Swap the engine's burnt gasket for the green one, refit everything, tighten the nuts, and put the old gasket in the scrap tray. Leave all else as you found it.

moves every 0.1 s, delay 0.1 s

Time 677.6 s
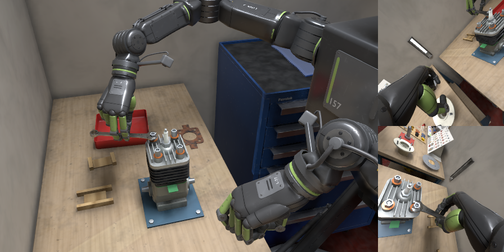C535 R458625421496600497476497403009t515536624i524559625m507561625r490543556l478542551e513569503 L526618341500600500600500500018t517477606i517430608m506456574r490460566l479461560e602572283

hold
hold
R501500497501489501500
R500500491501480501500
R500500491500484500500
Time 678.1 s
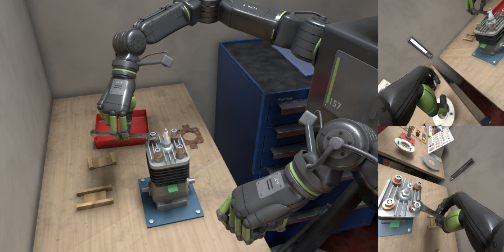C535 R458625421496600498481497402009t515535624i524559625m506560625r490543556l478542551e513569502 L526618341500600500600500500018t517477606i517430608m506456574r490460566l479461560e602572283

R500499494500492500500
hold
R500498499500500500500t502510497i499496499m500495498
R500498502500504500500
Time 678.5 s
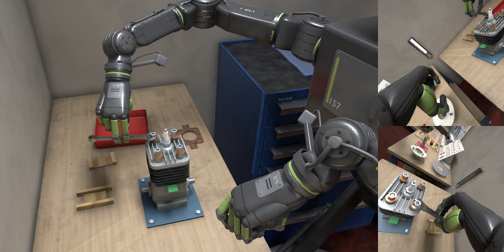C535 R458625418496600497497497400009t516533624i523558625m506558624r490543556l478542551e510571498 L526618342500600500600500500018t517477606i517430608m506456574r490460566l479461560e602572283

R499498503500507500500
hold
R500499500
R500499497500496501500
